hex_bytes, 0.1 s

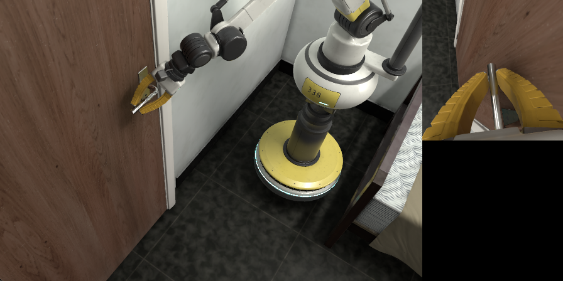R -173 904 784, -66 73 -19, -71 -52 48, 13. Camera 1926, 4 80 59, 100 -5 0

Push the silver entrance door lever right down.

7F07ED81781E7B37DEF84
